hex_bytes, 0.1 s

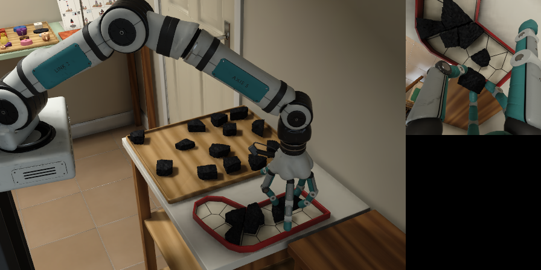R 191 752 910, 0 100 1, 99 0 14, 49, tips 0 -32 147, 108 -35 133, 19 27 147, -20 27 147, -106 -34 135. Base. Camera 849, -2 52 85, 100 3 0

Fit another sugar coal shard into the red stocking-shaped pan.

7F87F984C800800800C8C800800800800800800800800800800800800800800800800800800
